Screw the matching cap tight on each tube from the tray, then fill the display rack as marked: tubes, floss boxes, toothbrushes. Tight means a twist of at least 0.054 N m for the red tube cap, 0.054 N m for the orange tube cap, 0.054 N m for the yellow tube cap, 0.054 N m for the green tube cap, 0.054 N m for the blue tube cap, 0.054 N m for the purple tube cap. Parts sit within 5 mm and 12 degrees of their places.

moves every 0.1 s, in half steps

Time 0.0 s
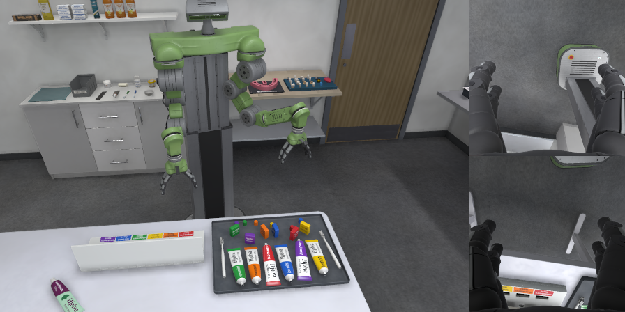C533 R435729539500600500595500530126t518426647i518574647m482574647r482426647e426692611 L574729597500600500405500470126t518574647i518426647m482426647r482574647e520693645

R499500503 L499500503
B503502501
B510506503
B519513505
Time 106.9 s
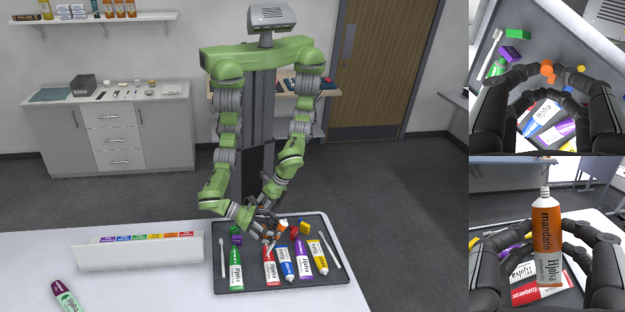C533 R534703446591532472474489404031t518477646i518524646m482527646r482475646e489692539 L529717486466594499566525570012t519513646i518486646m482494642r482505642e570672560

Re499502498 L558460446538392503500
R499496503498500501500 L558464455538390500500e519454459
L558470464541390501500e521472462
L560466467539390502500e522476464
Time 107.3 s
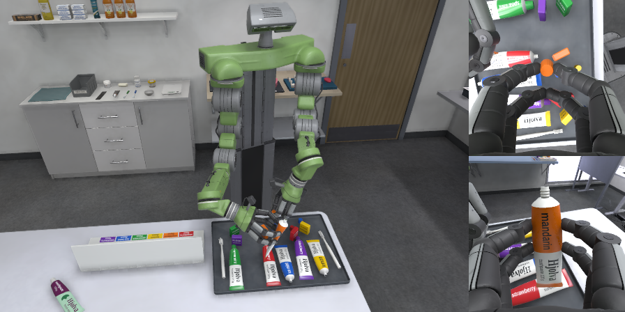C533 R534703445590532472474489404031t518477646i518524646m482527646r482475646e489692539 L541709474465594499494499600012t519513646i518486646m482494642r482505642e574664551

L560466472539390502500e524476468
L559466474540392500500e524476472
L560464476540390500500e525476469
R505500504 L561460478538390500500e527474473
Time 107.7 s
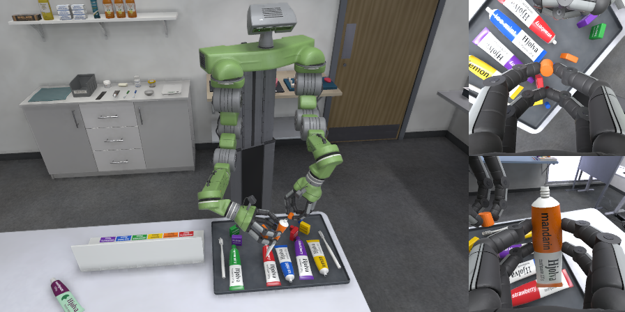C533 R534703445590532472474489404031t518477646i518524646m482527646r482475646e489693539 L554702468465594499424473560012t519513646i518486646m482494642r482505642e579658545

R531506516 L563454479539390502500e529468474
R565516530 L567450481539392502500e531462473
R593524542499500503500 L567450486534406501500e529460474
R611528549 L558456490527424500500e526464480
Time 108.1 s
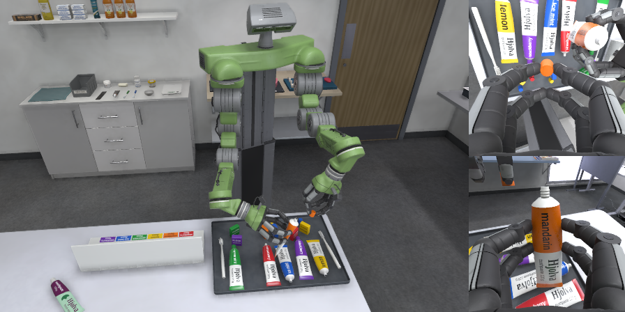C533 R546707450590533472474489404031t518477646i518524646m482527646r482475646e492695545 L567692463465594499408465482012t519513646i518486646m482494642r482505642e586651539

R608528548 L537478497516452501500
R588526540 L513500500509474500500
R550514524 L500512500
R516504510 L494514501
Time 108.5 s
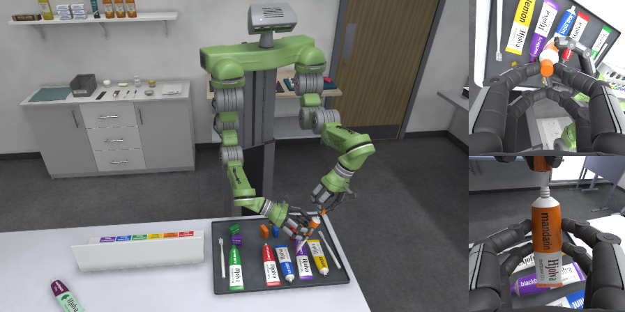C533 R565712458590533471474488404031t518477646i518524646m482527646r482475646e495697552 L572691462465594499415468458012t519513646i518486646m482494642r482505642e588648538

hold
L497502504
hold
hold
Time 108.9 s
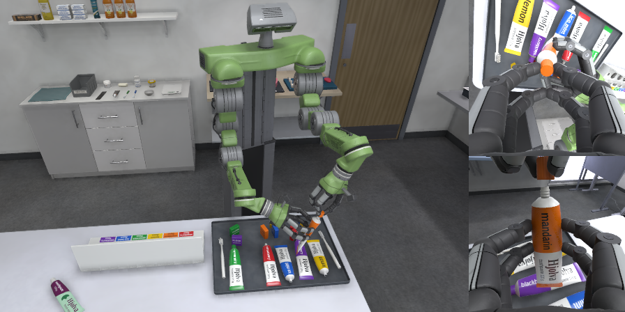C533 R565712458590533472474488404031t518477646i518524646m482527646r482475646e495698552 L571692462466594499415468458012t519513646i518486646m482494642r482505642e587649538

L499504507497498504500
L495510507496498505500
L495512507
L496510505
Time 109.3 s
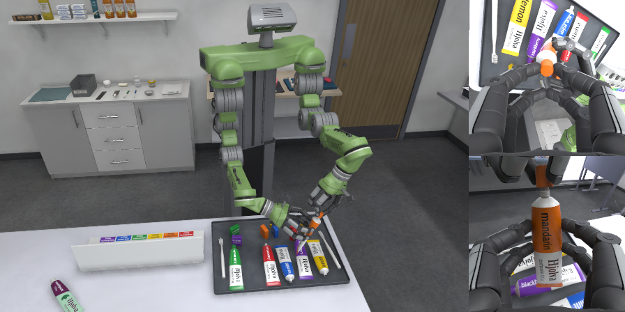C533 R565712458590533472474488404031t518477646i518524646m482527646r482475646e495698552 L571694462464593496416466458012t519513646i518486646m482494642r482505642e587652540

L496508502
L499506503500504500500
R501498502500498500500 L502504504494518501500
L505504506487536500500
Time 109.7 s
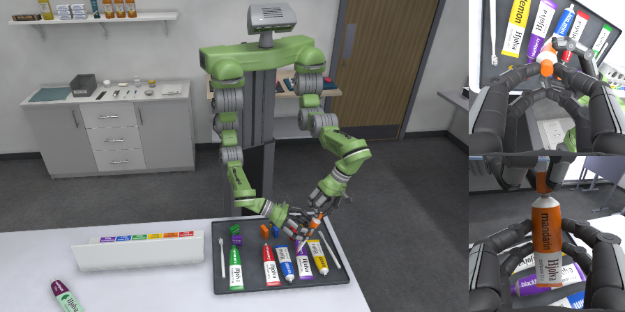C533 R565713458590533472474489404031t518477646i518524646m482527646r482475646e495698551 L570696462464593497414465463012t519513646i518486646m482494642r482505642e587653540

R502496504502496499500 L508504507479558498500
R502494504502494499500e502496490 L512506505471576497500e505526493
R501494502502492499500 L514506502465592498500
R500496500503492501500 L516508501462602497500
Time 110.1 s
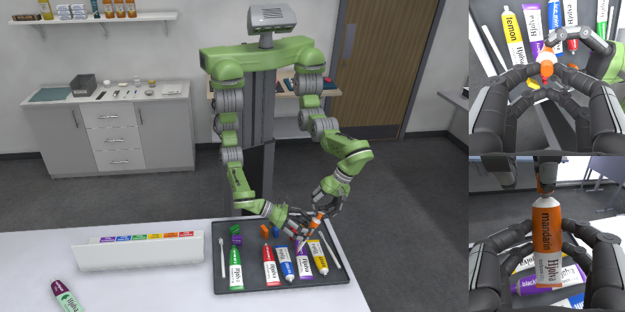C533 R565713458591533476478490403031t518477646i518524646m482527646r482475646e495697549 L573697462464593497408465519012t519513646i518486646m482494642r482505642e589657539

R502494499503492501500 L514506497460606496500
R501496502500492500500 L512506494460606496500
R501496502502494499500 L511504490460606496500
R501496502503494501500 L508504489460606496500
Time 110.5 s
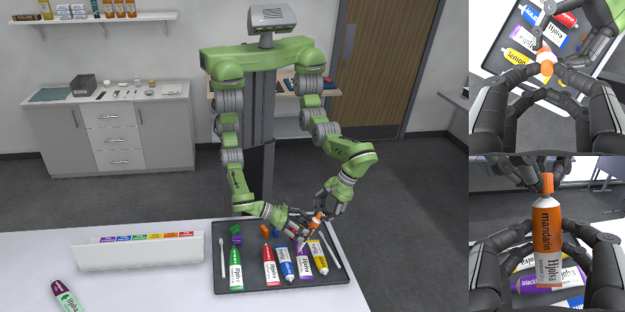C533 R565712457592533482483492402031t518477646i518524646m482527646r482475646e495696546 L576697460464593497451484586012t519513646i518486646m482494642r482505642e590661536

R501496502503492501500 L505502488459606494500
R501498502503492501500 L503502487459606494500
R501498502503492501500 L497500486460606496500
R501498502503492501500 L495498487461606495500
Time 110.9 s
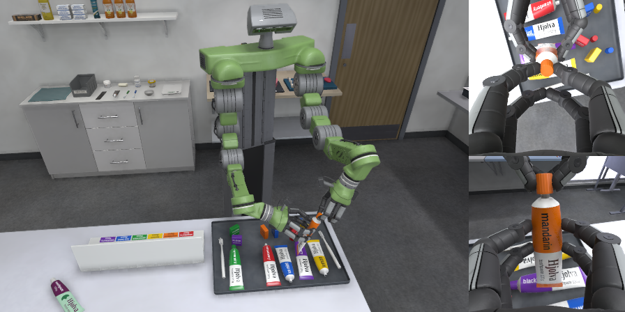C533 R565712457593534488489494401031t518477646i518524646m482527646r482475646e496695542 L576698457465594497526513596012t519513646i518486646m482494642r482505642e590662532

R501496502502492499500 L492496488459606494500
R501498502502494499500 L489496492460604496500
R501496502503494501500 L486494494460606496500
R499496503503492501500 L483494498460606496500
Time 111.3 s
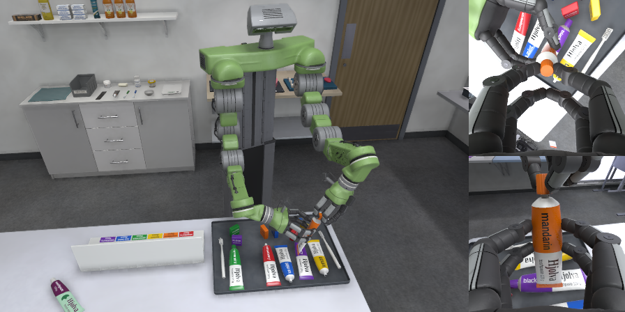C533 R565712457594535493494496400031t518477646i518524646m482527646r482475646e496694539 L574697454465594497585533542012t519513646i518486646m482494642r482505642e589662529

R499496503503492501500 L483492502460604496500
R501498502503492501500 L483494506460604496500
R501498502503492501500 L484494508457606495500
R501498502502494499500 L486494512458606497500
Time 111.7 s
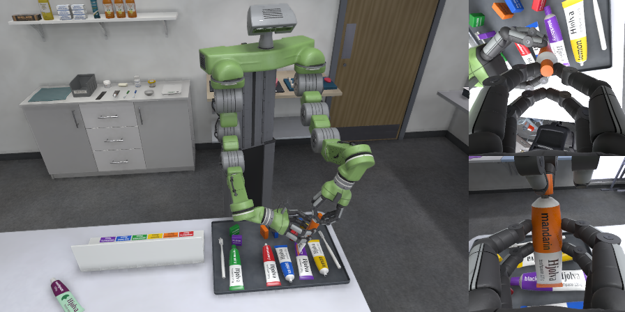C533 R565712457594535500500498400031t518477646i518524646m482527646r482475646e496692535 L571696453465594495587530461012t519513646i518486646m482494642r482505642e588663529

R501496502502494499500 L488494515460606496500
R501496502503492501500 L489496519460606496500
R501496502503492501500 L490496521460606496500
R501498502503492501500 L495498521460606496500
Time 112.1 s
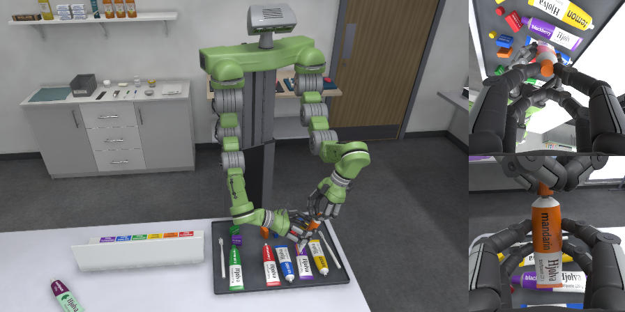C533 R565712457594535505505500400031t518477646i518524646m482527646r482475646e497691531 L568695456464593495532508406012t519513646i518486646m482494642r482505642e587667530

R501498502503494501500 L498500523460606496500
R502498504503494501500 L503502523460606496500
R502496504502492499500 L506500521460604496500
R502496504502492499500 L509502522460604496500
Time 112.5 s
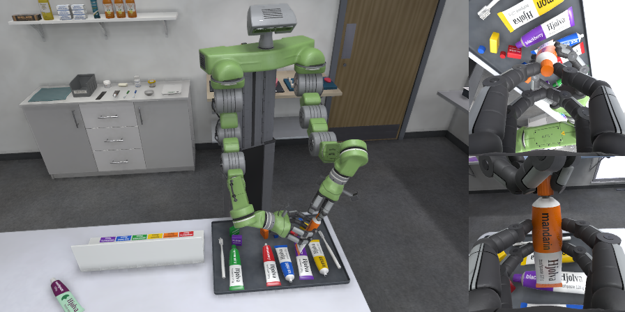C533 R565712457593535511511503401031t518477646i518524646m482527646r482475646e497690528 L568695460464593496456479413012t519513646i518486646m482494642r482505642e587669533

R501496502500494500500 L510502520465594498500
R502498504501494502500 L510504515471578497500
L507502510479556498500
R501498502502498499500 L506502508486538498500
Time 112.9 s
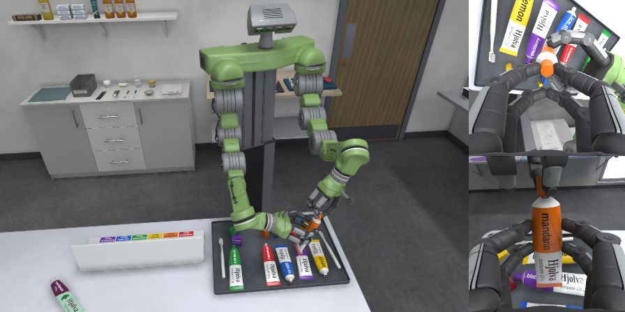C533 R565712457592535515515504401031t518477646i518524646m482527646r482475646e497688525 L570696462464593496416466457012t519513646i518486646m482494642r482505642e588669535

R501498502500498500500 L503500505493520499500
hold
hold
L501498506
hold
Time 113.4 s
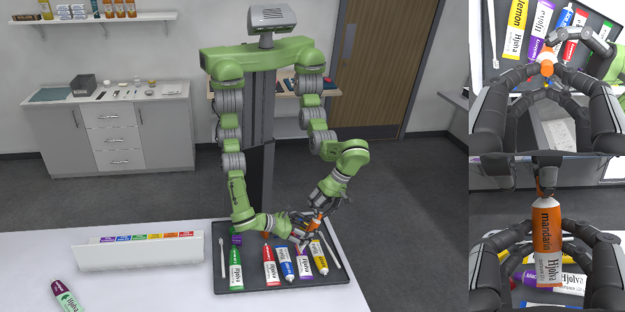C533 R565712457592535516515504401031t518477646i518524646m482527646r482475646e498688524 L570696462464593497413465466012t519513646i518486646m482494642r482505642e588669535

hold
Lt500486494i500520492m500511495r500489495
Lt500495498i500507497m500504498r500496498
L500498504501498502500t500501500i500499500m500499500r500501500
L500498504503494501500t500501500i500499500m500499500r500501500
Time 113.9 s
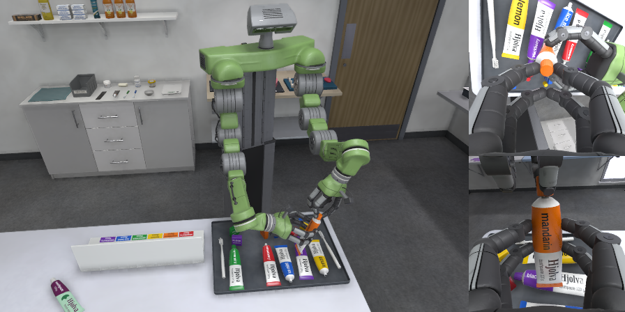C533 R565712457592535516515504401031t518477646i518524646m482527646r482475646e498688524 L570696462463593497413465464015t519515646i518484646m482493643r482507643e588669535

L499498503507482501500t500502500i500499500m500498500r500502500
L496496502512468501500t500502500i500498500m500498500r500502500
L493494499519446502500t500505500i500496500m500494501r500507501
L492494497529426503500t500505500i500495500m500491502r500509502
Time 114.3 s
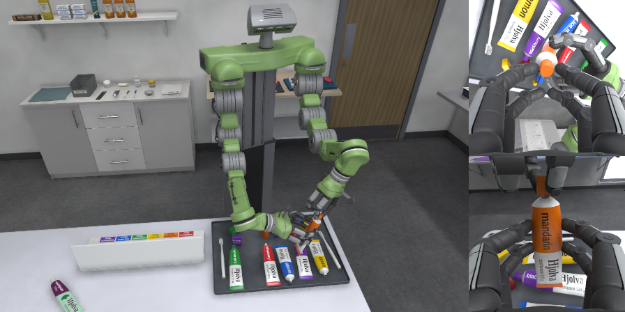C533 R565712457592535516515504401031t518477646i518524646m482527646r482475646e498688524 L569696461464593496429470436021t519518646i518481646m482489643r482511643e587668535

L492494493534410505500i500497500m500490503r500510503
L493494490536402504500r500508502
L496494488538398503500m500495502r500505502
L498496487540396504500r500503501
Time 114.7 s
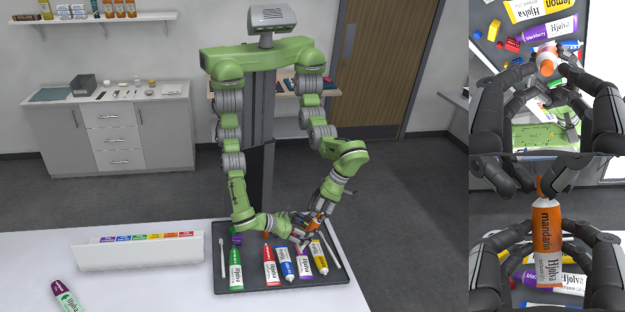C533 R565712457592535516515504401031t518477646i518524646m482527646r482475646e498688524 L568695458464593496493493401026t519521646i518479646m482481646r482520646e586662534

L503498487539394505500
L507498487538396503500m500499500
L511500490538396503500
L512502492539396505500m500499500
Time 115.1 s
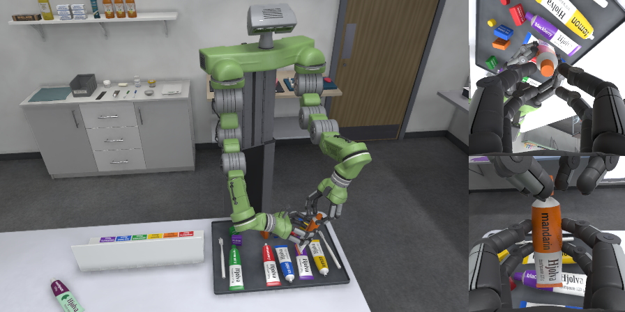C533 R565712457592535516515504401031t518477646i518524646m482527646r482475646e498688524 L569695455465593495565521426026t519521646i518479646m482480647r482520646e587656533

L512504494539396505500e507474492
L516502496540396504500e507476492
L518502500540396504500
L518506504539396505500e507488496
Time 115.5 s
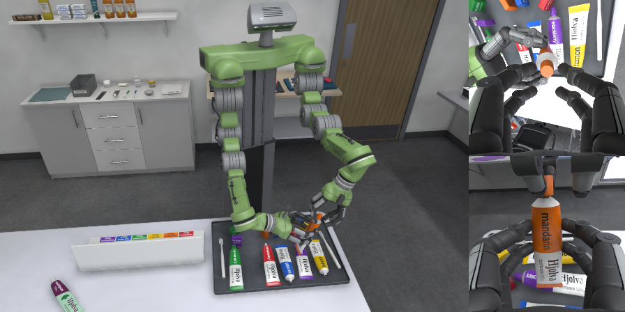C533 R565712457592535516515504401031t518477646i518524646m482527646r482475646e498687524 L572696453465594496594535500026t519521646i518479646m482479647r482520646e588650532

L515504508538394503500e506502499
Re500502496 L517504511539394502500e508502503
L514502515539396505500e507502501
L511504517539396505500e506508504
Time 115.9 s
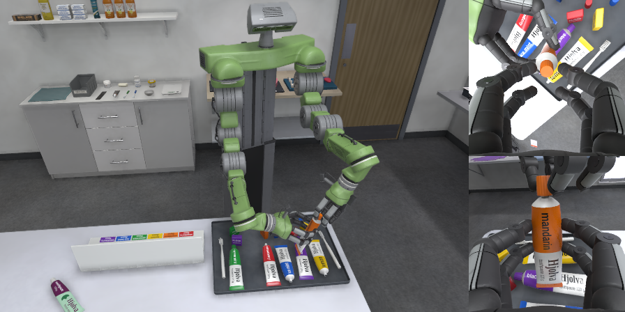C533 R565712457592535516515504401031t518477646i518524646m482527646r482475646e498687524 L575697455466594496562526574026t519521646i518479646m482479647r482520646e589651533

L509502518540396504500e505508506
Re500500496 L506502521540396504500e505504509
Re500502496 L504498521539394505500e504502512
L500500522539396505500e500508509
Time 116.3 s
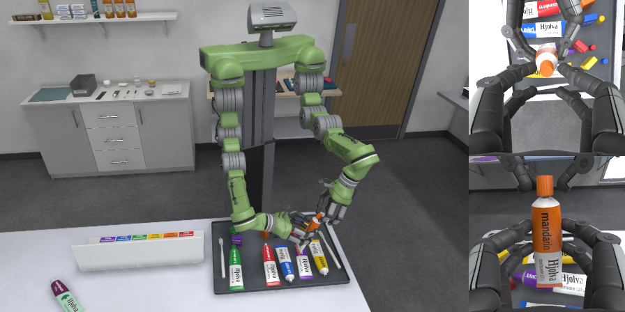C533 R565712457592535516515504401031t518477646i518524646m482527646r482475646e498688524 L576698458465594497490500600026t519521646i518479646m482479647r482520646e590652536

Re500504496 L496498522540396504500e500506509
L492496520540396504500e497502508
L490494516540394504500e497502508
Re500500496 L489494514539396505500e496502506
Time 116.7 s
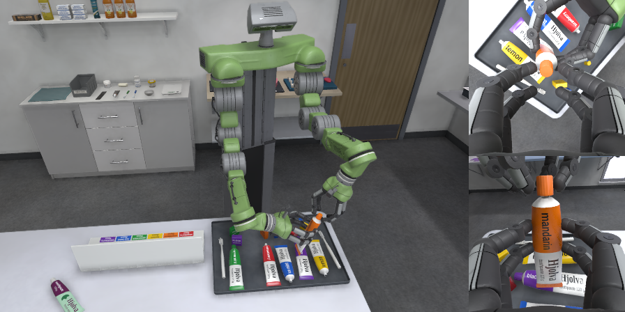C533 R565712457592535516515504401031t518477646i518524646m482527646r482475646e498688524 L575697461465594497425473561026t519521646i518479646m482479647r482520646e589654539

L486494512539396505500e495504503
L484492508539396505500e494500501
Re500500496 L487494505536408504500e495494498
Re500502496 L488494504531422504500t500498500i500502500m500503500r500498500e496486497
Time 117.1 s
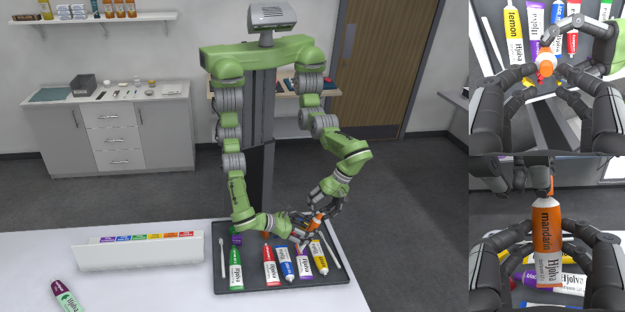C533 R565712457592535516515504401031t518477646i518524646m482527646r482475646e498688524 L571697462464593497407464489026t519521646i518479646m482479647r482520646e588654540

L492494502521444502500t500492500i500505500m500505500r500495500
L496496502514462502500t500491500
L500498504507480501500t500496500i500505500m500505500r500495500e501502497
Lt500499500i500505500m500505500r500495500
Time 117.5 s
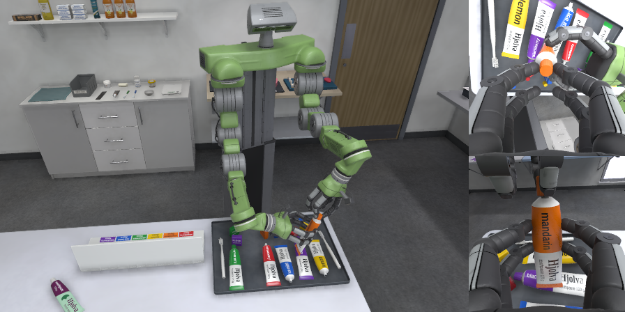C533 R565712457592535516515504401031t518477646i518524646m482527646r482475646e498689524 L570696462464593497414465464016t519515647i518483647m482484647r482515646e587652540

Li500501500m500501500r500499500
Lt500491497i500510496m500509496r500491496
L500500504497504499500t500485493i500519491m500518491r500483491
L503500505493518499500t500481491i500526487m500523488r500477488
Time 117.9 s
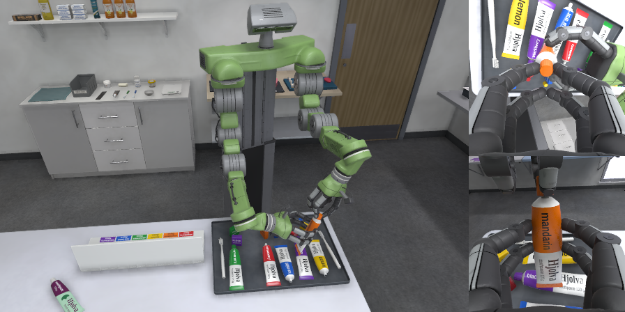C533 R565712457592535516515504401031t518477646i518524646m482527646r482475646e498690524 L570696462464593497413465467012t519513646i518485646m482494643r482506642e587653540

L507500505486538498500i500525488r500484492
Re502488495 L511502503477560498500t500482492i500525488r500485493
L513504504470580498500
Re501492497 L517504502464594496500e507526487
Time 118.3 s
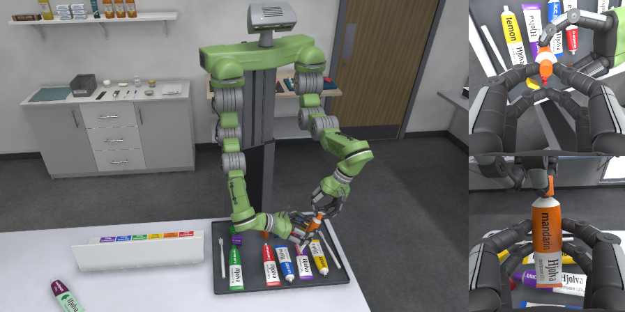C533 R565712457592535516515504401031t518477646i518524646m482527646r482475646e498688524 L573697462464593497408465518012t519512646i518485646m482495642r482505643e588655540

Re501496497 L515504499460604496500e508528485
L515502494458608497500
L513500491457610495500
L510500488457610495500
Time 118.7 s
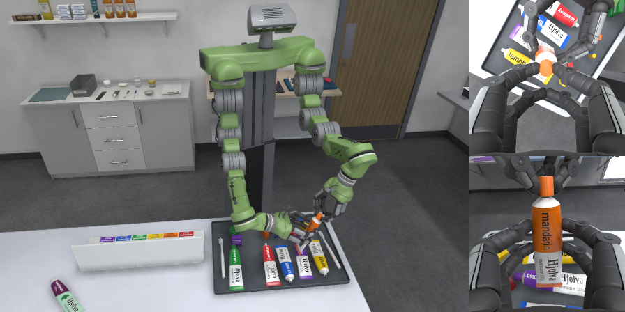C533 R565712457592535516515504401031t518477646i518524646m482527646r482475646e498688524 L576698460465594497452485586012t519513646i518485646m482495642r482505643e590660537

L507500487458610497500
L504498487458610497500
L500496487457610495500
L495496487457610495500
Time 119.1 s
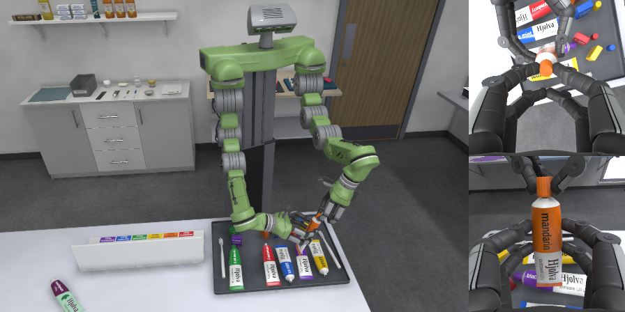C533 R565712457592535516515504401031t518477646i518524646m482527646r482475646e498688524 L576698456465594497531514594012t519513646i518485646m482495642r482505643e590662533

L492494488457610495500
L489492492457610495500
L488492495457610495500
L486492498458610497500
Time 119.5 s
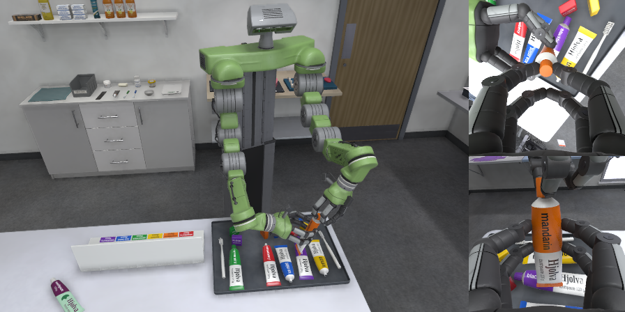C533 R565712457592535516515504401031t518477646i518524646m482527646r482475646e497688524 L574697454466594496588534534012t519512646i518485646m482495642r482505643e589662530

L485492501458610497500
L484492504457610495500
L484490508457610495500
L487492514460608496500
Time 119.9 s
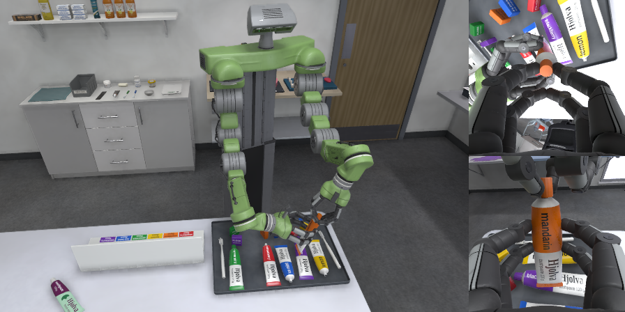C533 R565712457592535516515504401031t518476646i518523646m482527646r482475646e498688524 L570696454465593495582528450012t519513646i518485646m482495642r482505643e587664529

L488494515460610496500
L489494519457610495500
L493496522457610495500
L496496522460610496500
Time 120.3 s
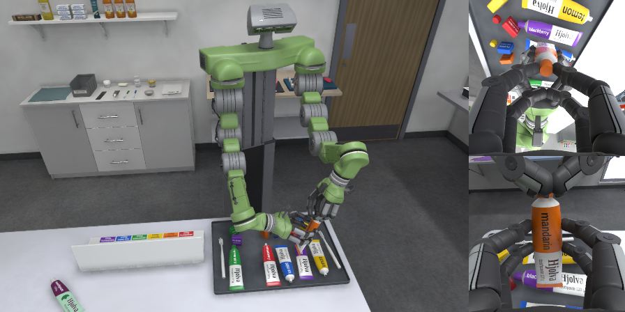C533 R565712457592535516515504401031t518477646i518523646m482527646r482475646e498688524 L568695457464593495518502402012t519512646i518485646m482495642r482505643e586668531

L500498522460608496500
L504500521461600495500
L506500520466590495500
L506500517471578497500
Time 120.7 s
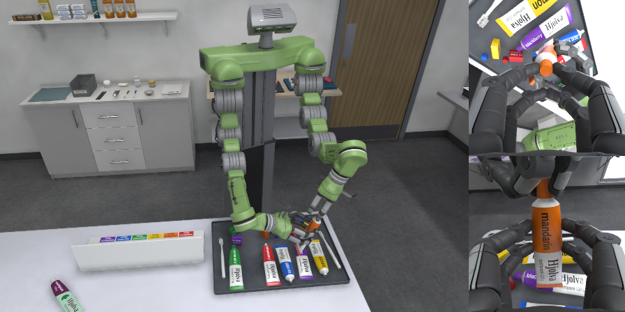C533 R565712457592535516515504401031t518477646i518524646m482527646r482475646e498688524 L568696460464593496449477417012t519512646i518485646m482495642r482505643e587670533

L507500514477566498500
L508500512479554499500
L507500510481546498500
L506500508483540498500
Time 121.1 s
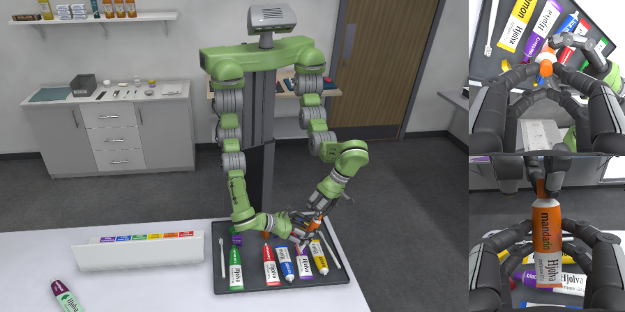C533 R565712457592535515515504401031t518477646i518524646m482526646r482475646e498688524 L569696461463593496422467447012t520513646i518485646m482495642r482505643e587670534

L506500508487534497500
L505498506490528498500
L504498507491524500500
hold
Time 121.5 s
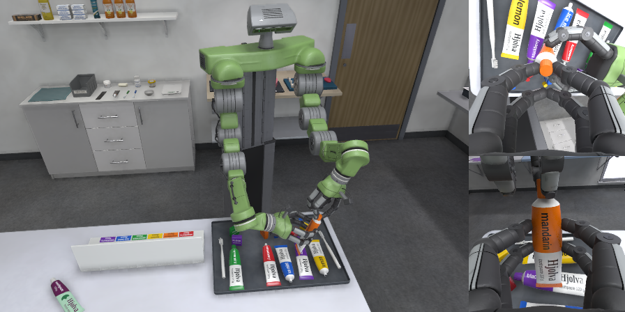C533 R565712457592535515515504401031t518477646i518524646m482526646r482475646e498688524 L570697462463593497413465465012t520512646i518485646m482495642r482505643e588669535

L503498505
Li501526487m500515492r500485492
Li501526487
Lt499487494i501520491m500512494r500488494
Lt499495498i500507497m500504498r500496498
L503496505t500501500i500499500m500499500r500501500
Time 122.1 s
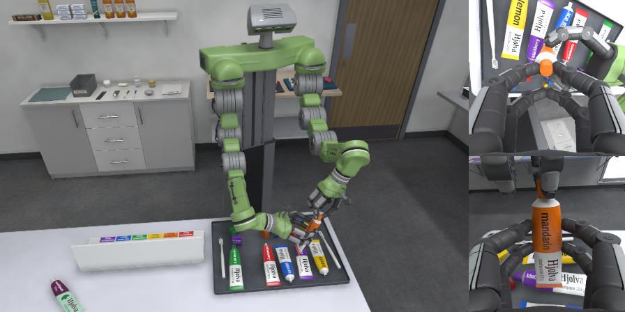C533 R565712457592535515515504401031t518477646i518524646m482526646r482475646e498688525 L570697462463593497413465465012t520513646i518485646m482494643r482506643e588670535

Lt500501500i500499500m500499500r500501500
Lt500502500i500498500m500499500r500502500
Lt500502500i500498500m500498500r500502500
Lt499505500i500495500m500494501r500507501
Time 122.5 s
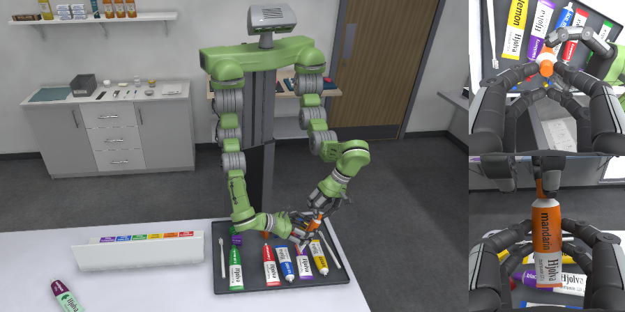C533 R565712457592535516515504401031t518476646i518523646m482526646r482475646e498688524 L570697462463593497413465466018t520516647i518482646m482492643r482508643e588669535

L502494504t499505500i500496500m500491502r500509502
L509474504t499504500i500498500m500490503r500510503
L516456510499500498500t499502500m500492502r500507502
L511472530502496495500r500505502
